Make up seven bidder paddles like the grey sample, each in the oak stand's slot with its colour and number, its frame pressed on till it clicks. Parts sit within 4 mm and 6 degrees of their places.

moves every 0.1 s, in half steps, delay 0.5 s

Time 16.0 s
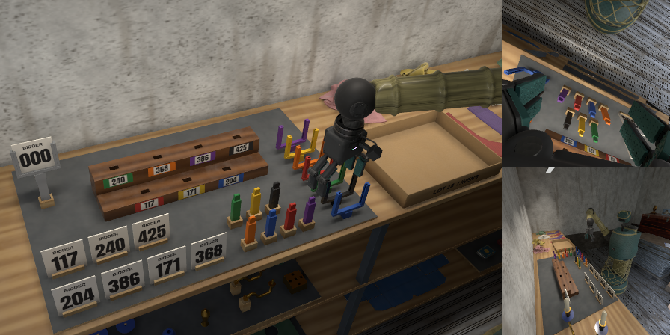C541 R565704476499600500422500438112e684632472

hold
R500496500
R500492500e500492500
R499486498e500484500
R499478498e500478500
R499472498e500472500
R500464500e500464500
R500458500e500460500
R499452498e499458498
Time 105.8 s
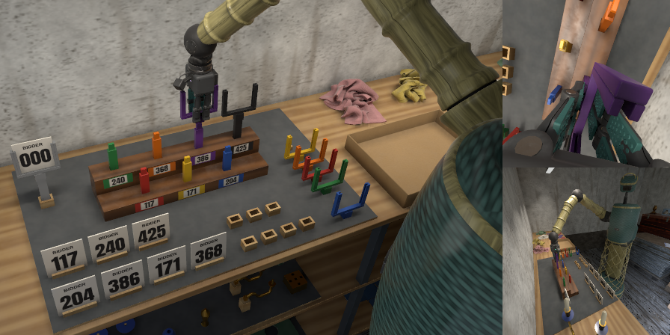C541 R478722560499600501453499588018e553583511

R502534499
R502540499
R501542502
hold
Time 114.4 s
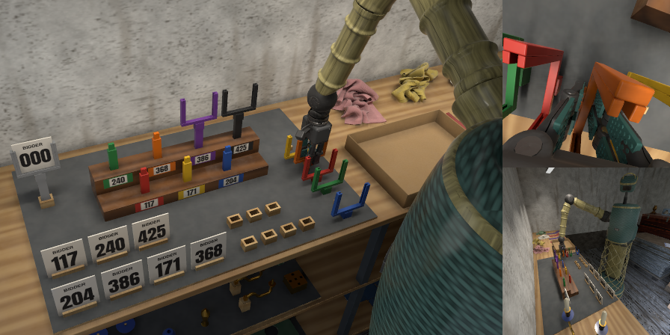C541 R566761568499600501454498589017e594590537

R414436481
R403450481e458480471
R399460481e456488476
R398464479e451492476
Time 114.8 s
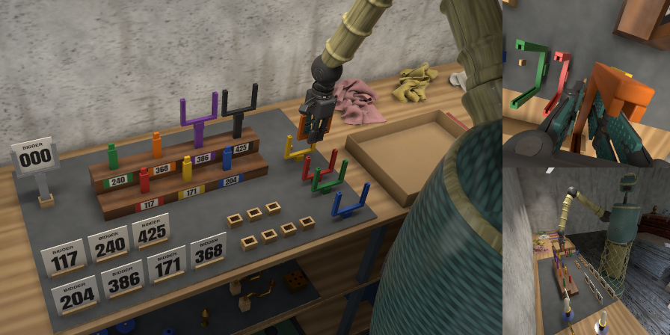C541 R564738567499600502453498588017e602572529

R398464479
R399464478
R399464478
R398464479e453502475
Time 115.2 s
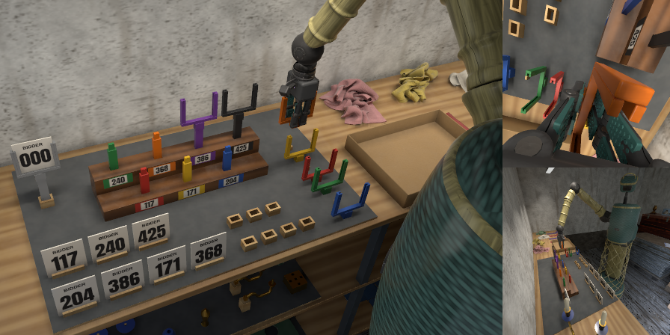C541 R547723564500600501454499589017e595563521

R398464479e454504477
R398464479e451506476
R398464479e451508476
R399464478
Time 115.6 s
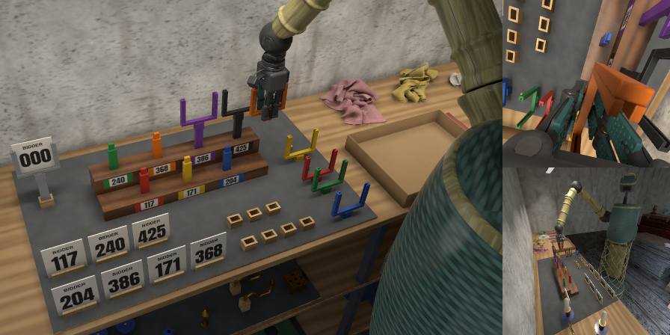C541 R525715559500600501454499589017e583562515

R399464478
R398464479
R398464479
R398468479e450526479
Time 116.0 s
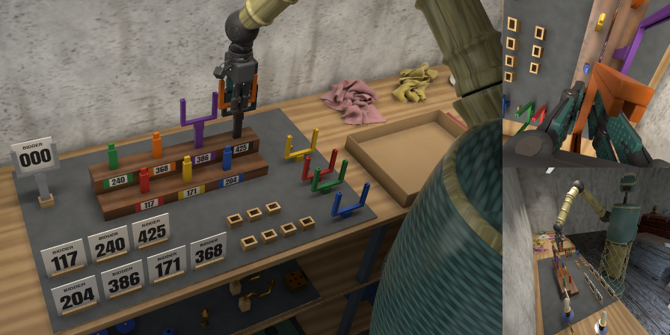C541 R502707555500600501454499589017e572563509

R399472481
R407494481
R419522483
R444560489
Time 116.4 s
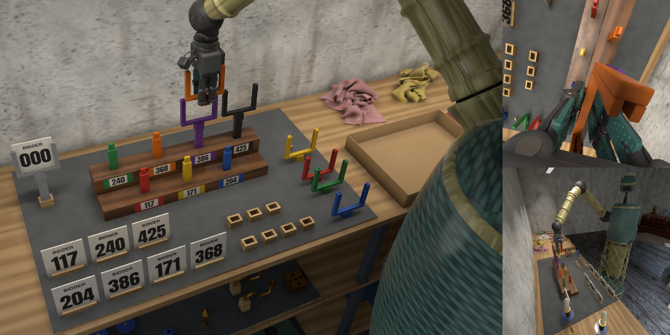C541 R483700551500600501454499589017e560565503

R466586494e464562508
R488596497
R498592501
R503568501
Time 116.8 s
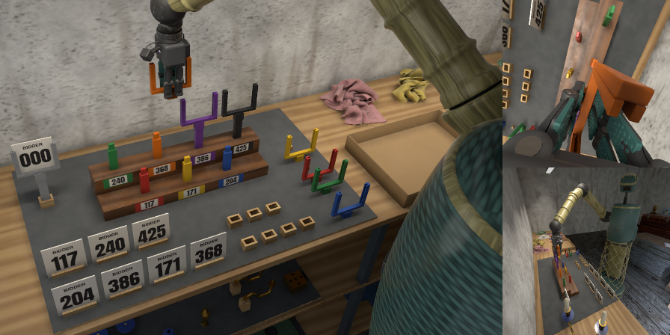C541 R458694546500600501454499589017e548573498

R501542497
R501516497
R502504499
R502498499
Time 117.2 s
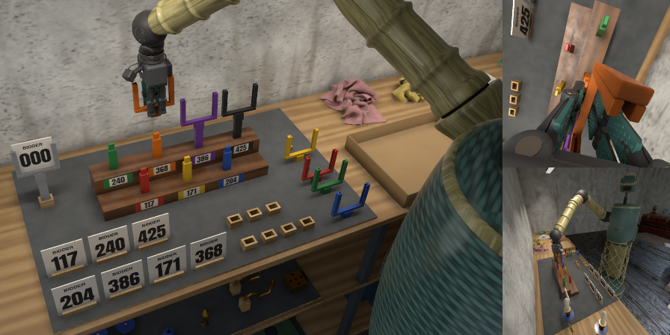C541 R449711545500600501454499589017e538586498

hold
hold
R500502500
R500508500
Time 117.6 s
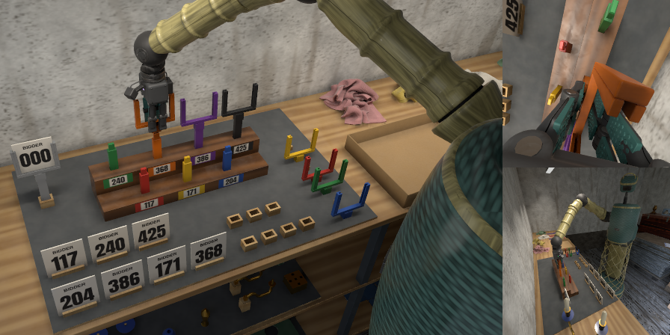C541 R449721545500600501454499589017e535592499

R502512499
R500516500
R499524498
R501530497
R499532498e495524509
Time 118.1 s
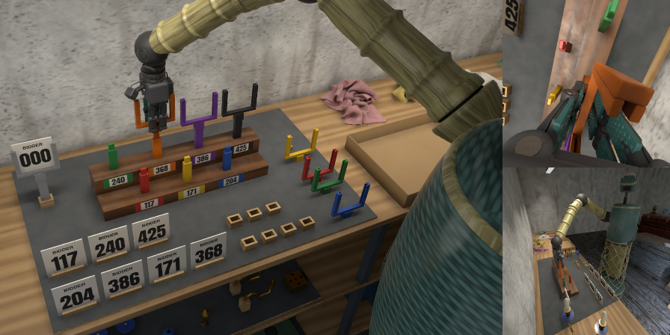C541 R449722545499600501454499589017e535592499

R500532500
R502536499
R502542499
R500542500
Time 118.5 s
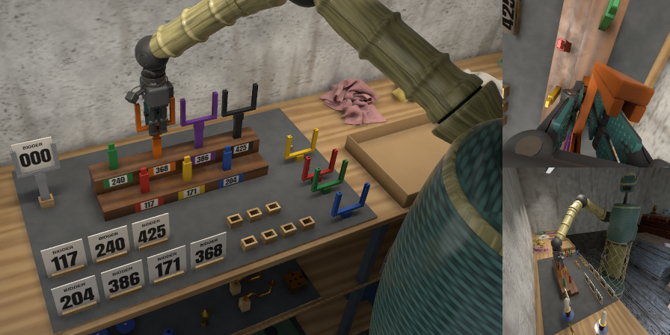C541 R449726545499600501454499589017e534595500

hold
R503526501497500499500
R503508501
R502490499
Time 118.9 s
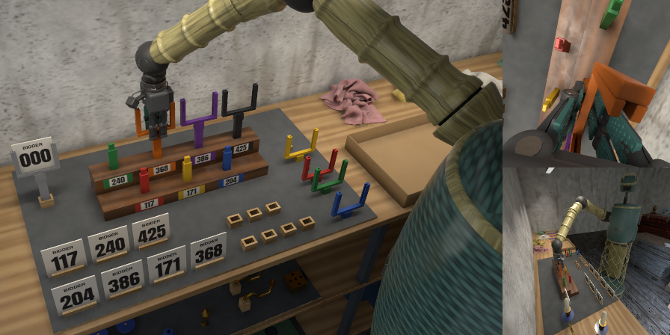C541 R449728545499600501454498589018e534598501

R501478497
R501474497
R501480497
hold
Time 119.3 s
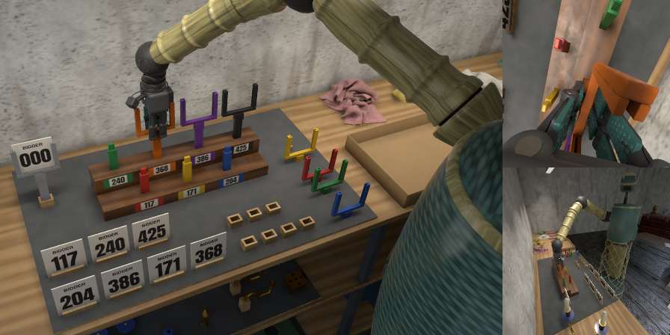C541 R449728545499600501454498589018e534598501

hold
hold
R502498499
hold
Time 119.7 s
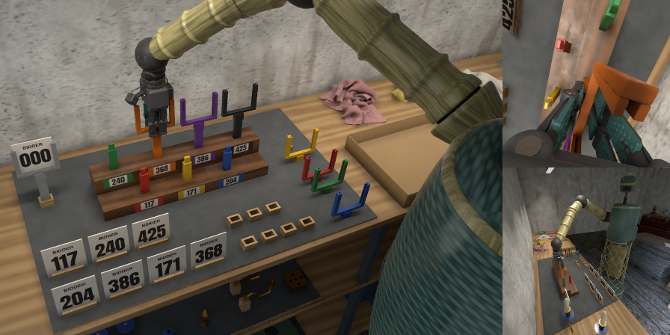C541 R449725545499600501454499589018e535595500

hold
hold
R499508498
R499518498
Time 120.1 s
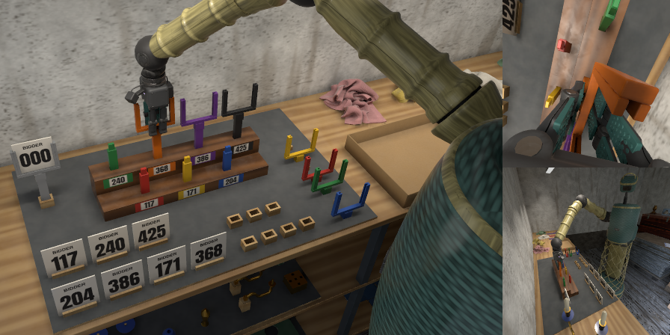C541 R449725545499600501454499589018e535595500

R502518499
R500512500
hold
R501502497500500500518
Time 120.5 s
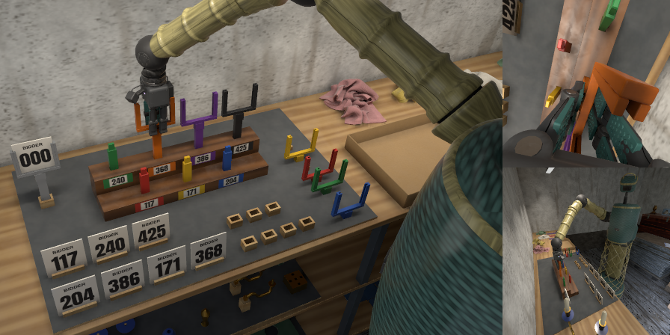C541 R449724545499600501454499589018e535594500

hold
hold
hold
R500496500
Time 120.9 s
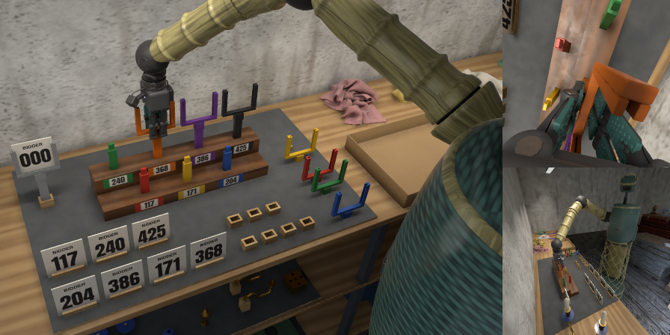C541 R449728545499600501454499589018e534597500

R500480500
R500458500e513474500
R499424498e519456498
R502400499e524440491
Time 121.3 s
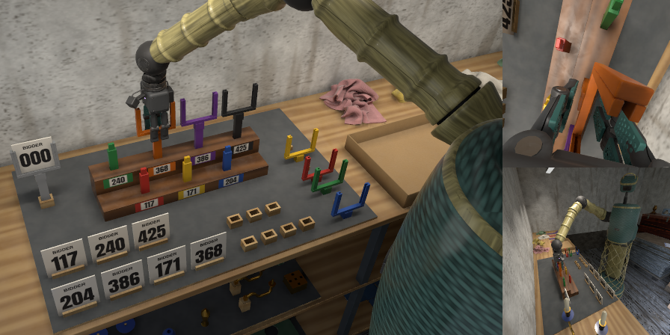C541 R450728545499600501454499589036e534597500

R504390498e527436487
R508394498e530438488
R526412499e536438492
R549440501e544440499
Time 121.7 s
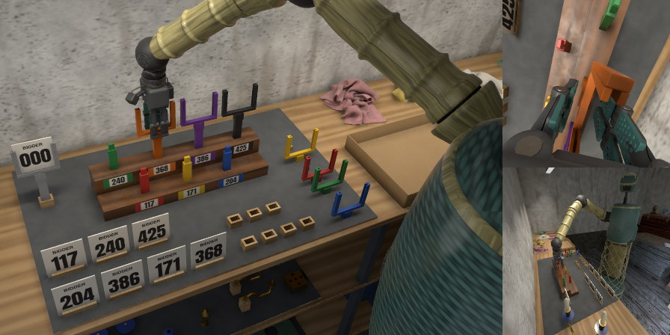C541 R449724545499600501454499589036e535594500

R577476499e552444507
R597502499e558448511
R607524499e556458516
R605534498e552468518
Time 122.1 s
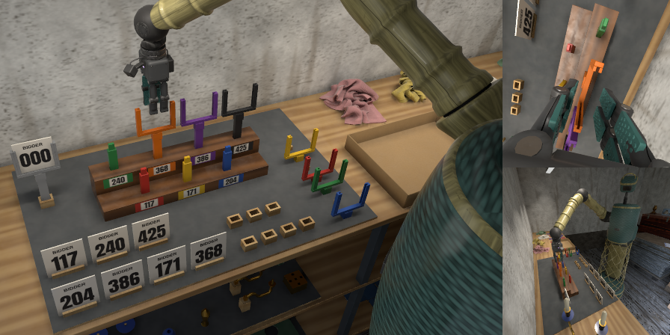C541 R450702545499600501454499589036e542580498

R605538498e548474517
R605538498e547478516
R605536498e545480516
R604536496e543484517
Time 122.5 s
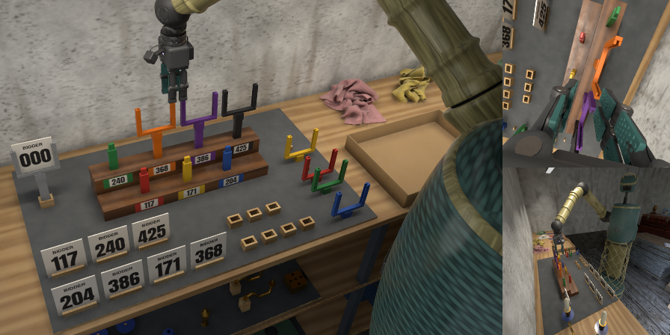C541 R466695545499600501454499589036e553567499

R603536498e543486517
R603538498e541492516
R603538498e539492517
R605538498e537494518
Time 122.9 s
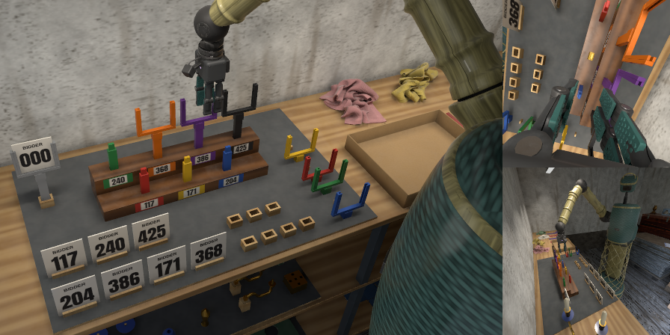C541 R489703544499600501453499588036e564561502

R603536498e537496518
R602536497e537500518
R605536498e535502519
R605538498e533504520
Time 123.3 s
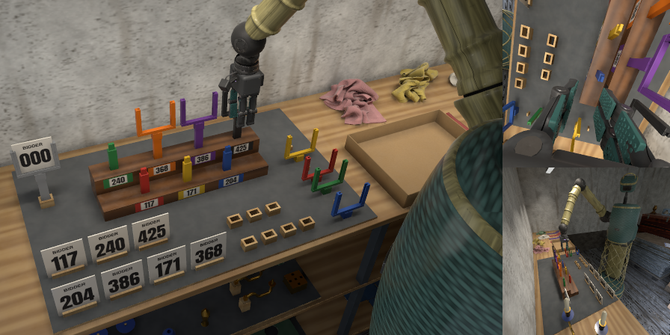C541 R509710544499600501453499588036e574558506

R603536498e534506522
R602536497e532508522
R602538497e532512525
R600542497e530518526
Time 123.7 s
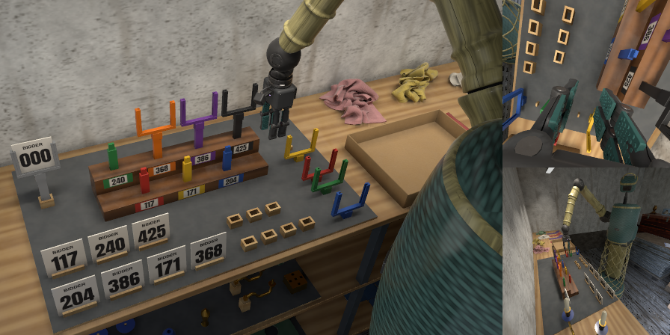C541 R534720544499600501453499588036e583557510

R590544498502500499500e522524527
R574546498e510528526
R544540499e497530521
R517532499
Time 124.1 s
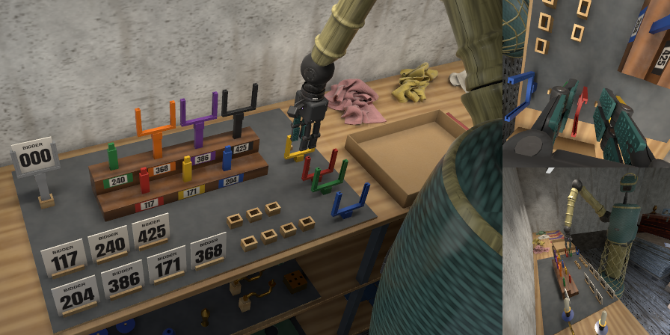C541 R557728543499600500453499588036e591558515

R504516498
R499504498
hold
hold
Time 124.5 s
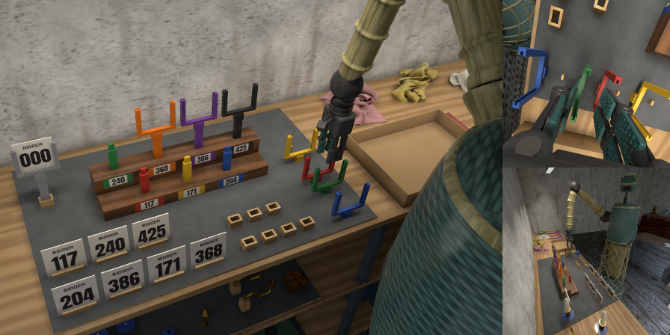C541 R576738543499600501453498588036e597563522

R499524498
R499550498
R498576501
R498590501
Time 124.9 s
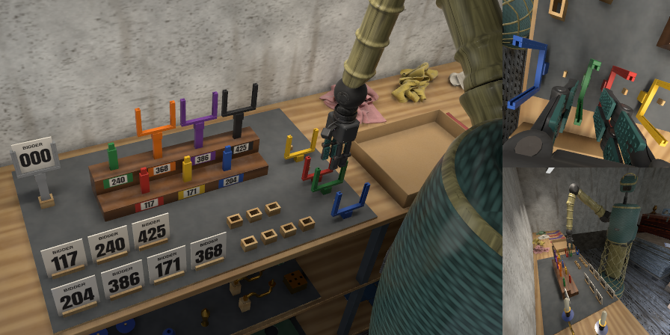C541 R579742543499600501453499588036e595567524

R502590499
R501578497
R499550498
R499522498
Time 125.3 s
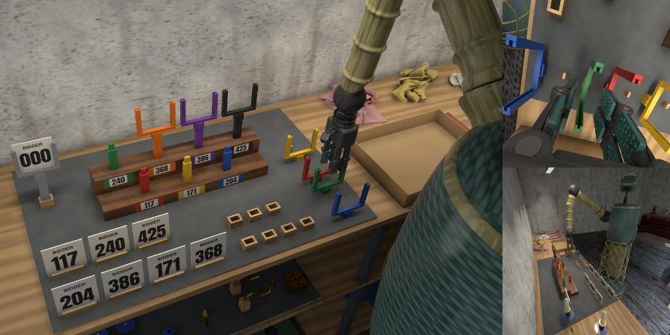C541 R579748543499600501453499588036e592572526

R499504498
hold
hold
R500500500500500500464
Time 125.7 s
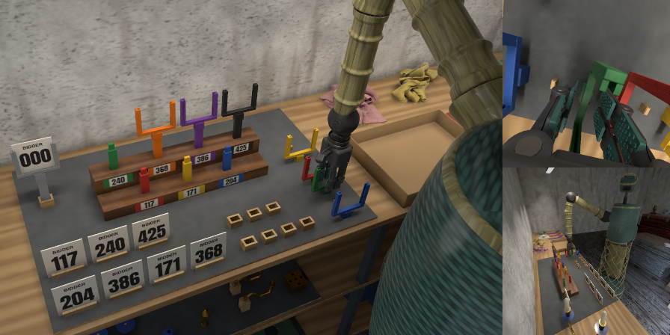C541 R579767543500600501453499588036e583589533

hold
hold
hold
R499494498
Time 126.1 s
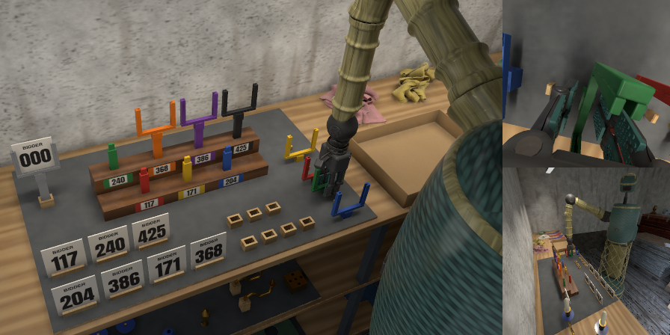C541 R579770543499600501453499588036e582592533

R499478498
R500456500
R500424500
R495398498
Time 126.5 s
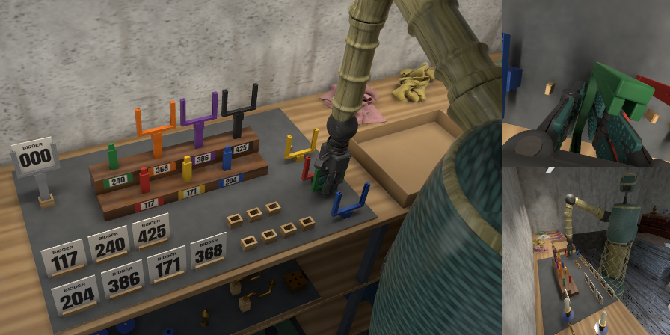C541 R579770543499600501453499588017e582592534

R480392494e535404457
R457400493e525416453
R433416494e503436454
R413434492e485454458
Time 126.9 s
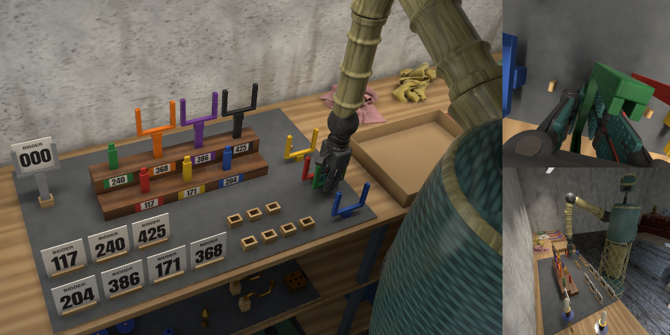C541 R579765543499600501453499588017e584588532

R399450492e468472464
R394462490e461484469
R392464491500500500500e461490472
R394466490e461492474
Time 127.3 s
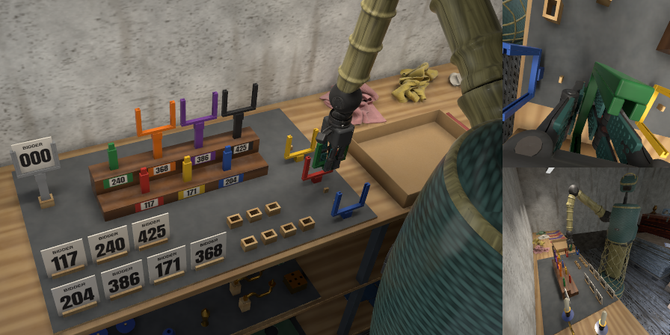C541 R574743543499600502453498588017e591568523

R392466491e462494476
R392466491e462496476
R392466491e462500476
R392464491e462502476
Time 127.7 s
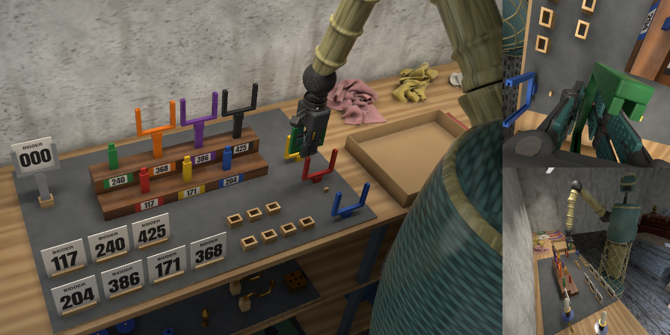C541 R553732541500600501453499588017e585561515

R394464490e462504476
R394464490e460506477
R394466490e459508479
R394466490e458512480
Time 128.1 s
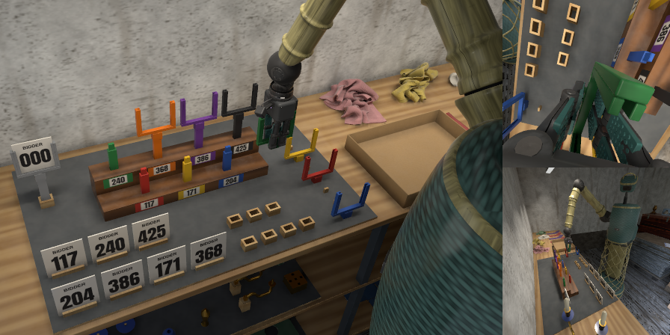C541 R530724539500600501454499589017e575559509

R394466490e457514478
R394466490e457518478
R391464489e455520479
R392466491
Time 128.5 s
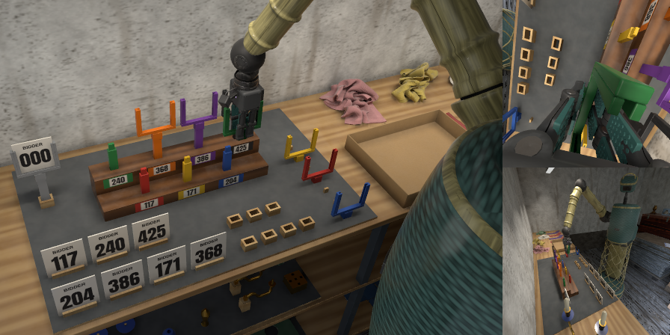C541 R507716537500600501453499588017e566560503

R392466491
R394466490
R394464490e453536480
R394466490e452542483
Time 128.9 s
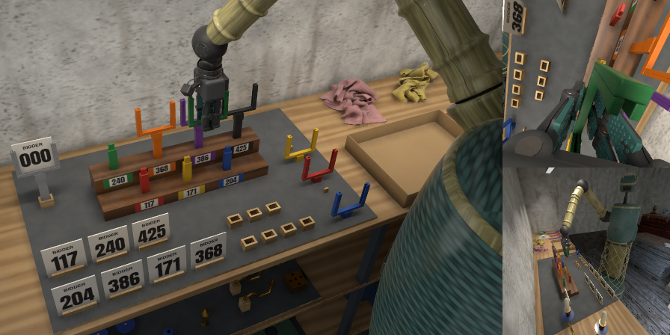C541 R483709535500600501453499589017e557563498

R394468490e449548480
R394474490e446556479
R398492490
R408518492
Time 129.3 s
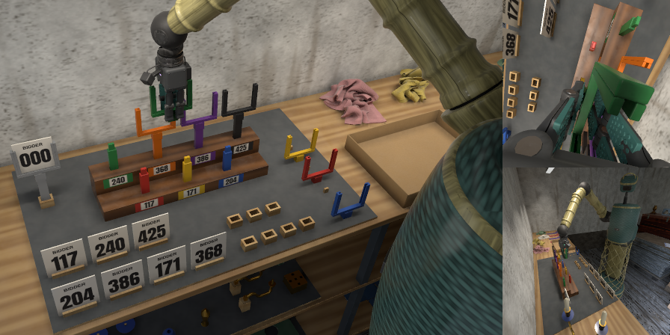C541 R460701533500600501454499589017e545569493

R435556493
R461586496
R484600499
R498596501
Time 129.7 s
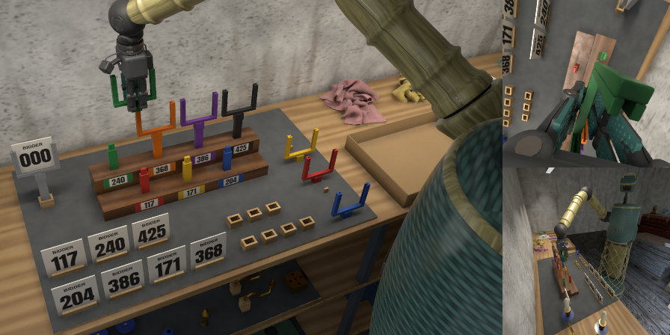C541 R436694531500600501454499589017e534580489

R503572501
R503544501e501526511
R502518499e502512508
hold
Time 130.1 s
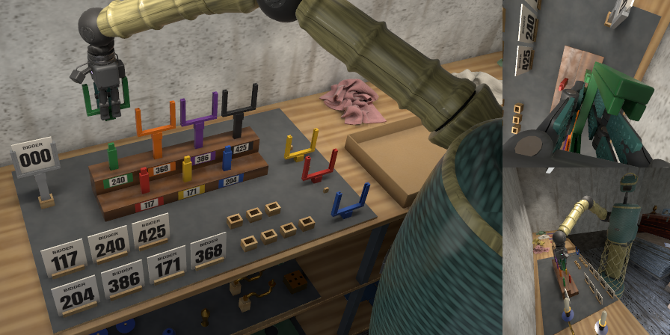C541 R421704530500600501454499589017e523599486

R502500499
R500500500500498500500
hold
hold
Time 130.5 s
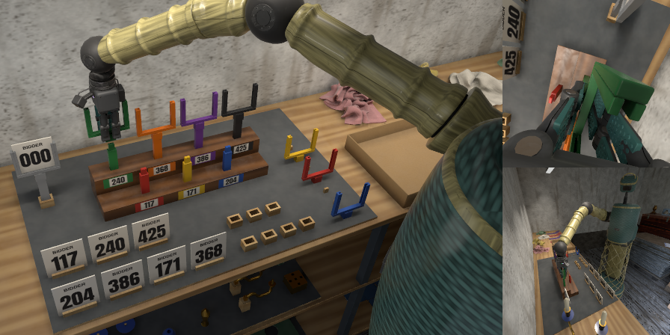C541 R420720530500600501454499589017e520609487

R502502499
R501506497
R499512498
R500516500
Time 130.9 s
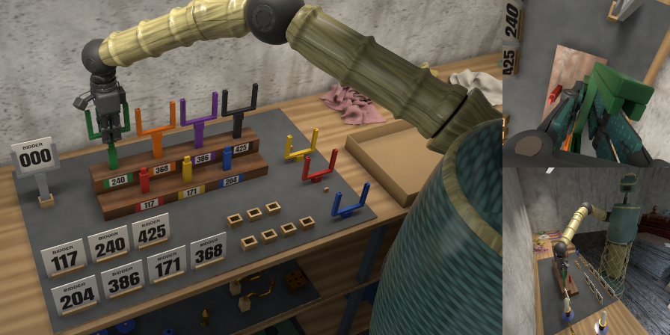C541 R421721530499600501453499588017e520610487

R500524500498500501500
R500528500
R500534500
R499532498
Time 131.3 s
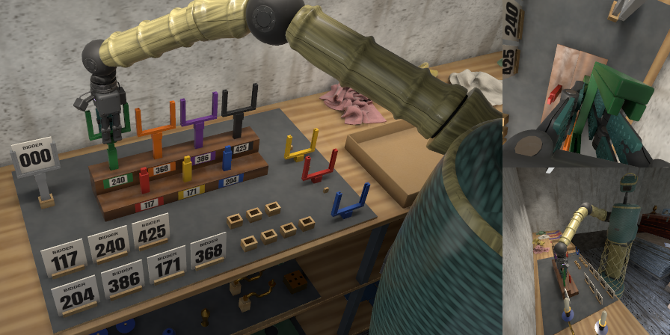C541 R421722530499600501453499588017e520610487

R501534497
R501540497
R500542500
R500540500
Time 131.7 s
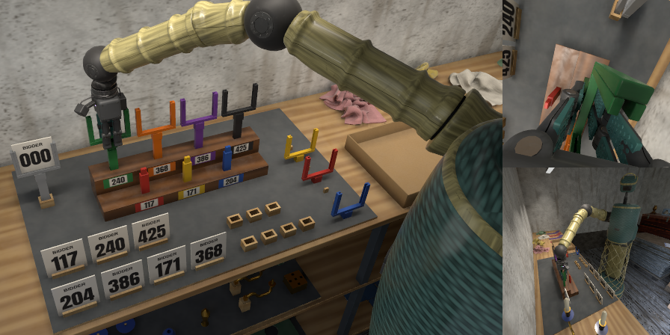C541 R421727530499600500453500588017e519614488

R502524499
R502506499
R502490499
R502476499
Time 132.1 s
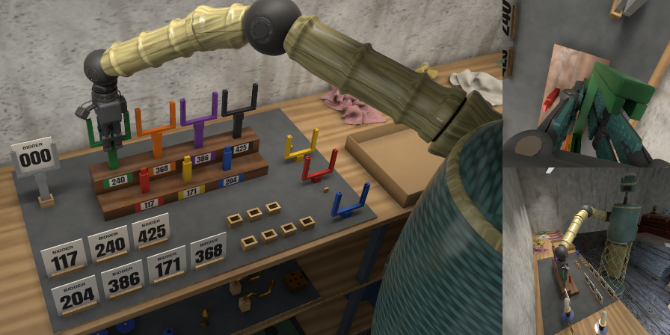C541 R421728530499600501453499588018e519616488

R502472499
R501482497
hold
hold
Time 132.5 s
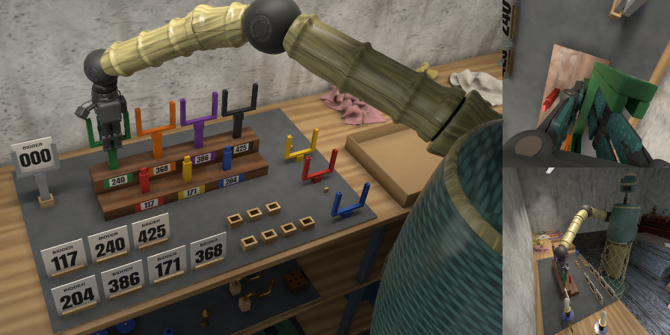C541 R421728530499600501453499588018e519615488

hold
hold
R502506499
R502516499
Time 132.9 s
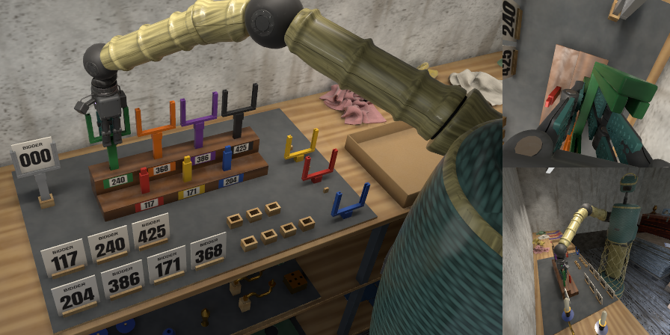C541 R421724530499600501453499588018e520612487

R502518499
R499514498
R501506497
R501502497500500500518
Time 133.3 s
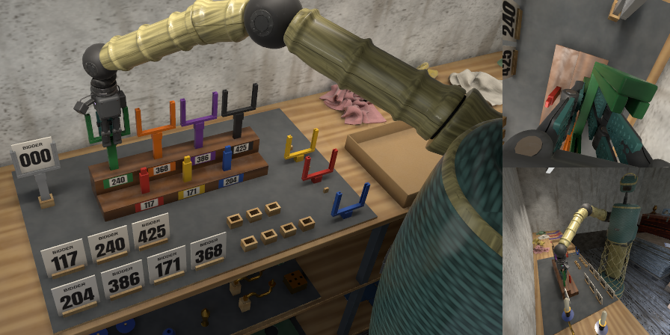C541 R421724530499600501453499588018e519612487

hold
hold
hold
R500496500
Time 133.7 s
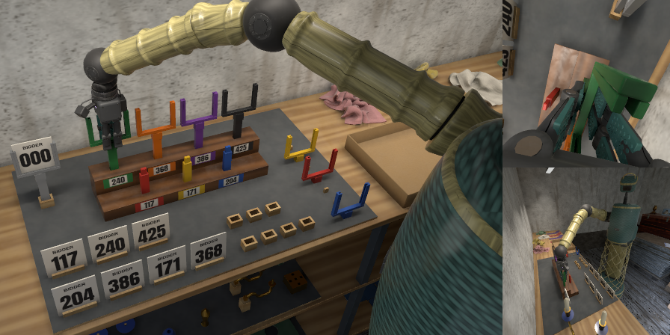C541 R421728530499600500453499588018e519614487

R500480500
R500456500
R502424499e514450502
R502400499e520438500
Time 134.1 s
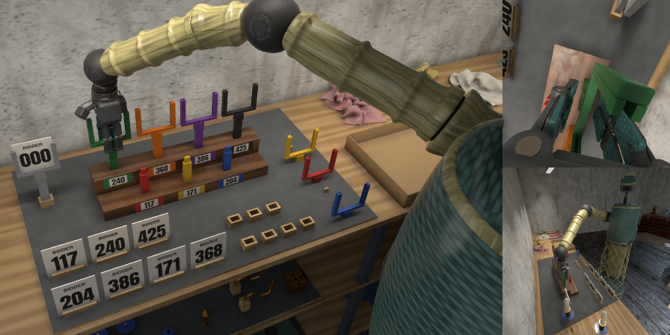C541 R421728529499600501453499588036e519614487

R502390499e520436495
R507400497e519438493
R525424497e528432498
R551454496e537426505
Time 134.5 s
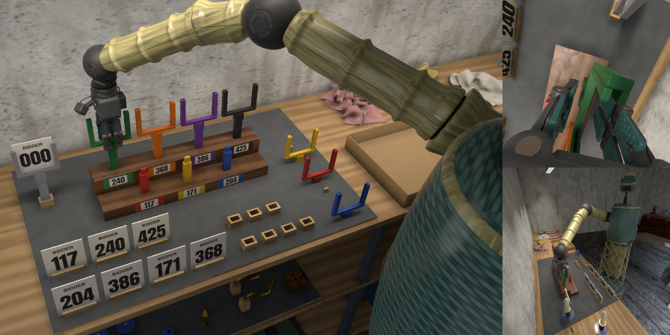C541 R421724530499600500453499588036e519611487

R580486496e549422510
R601510495e555424514
R611524492e556432516
R611526492e554438517
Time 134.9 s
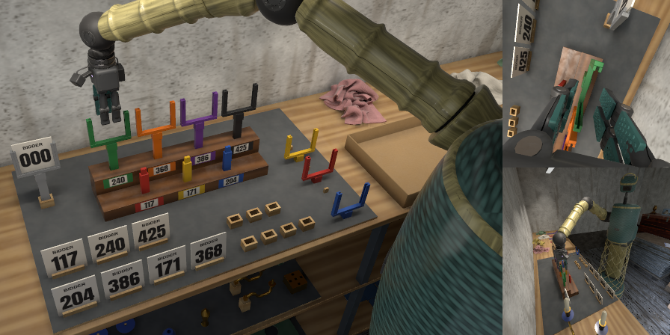C541 R422702530499600501453499588036e524597486

R609526493e551446514
R609526493e550454512
R609526493501502497500e548460513
R609526493
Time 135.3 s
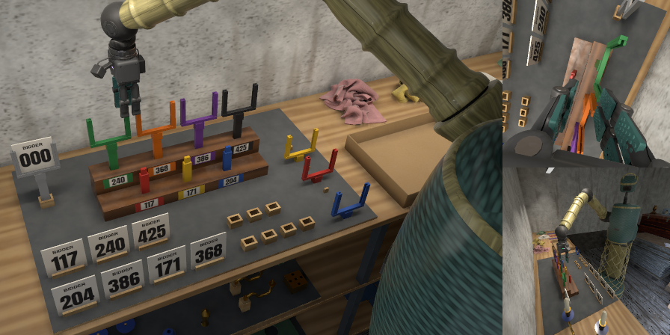C541 R437698529498600501453499588036e534580488

R609526493499500498500
R609526491
R609526491e543474513
R609526491e542478514
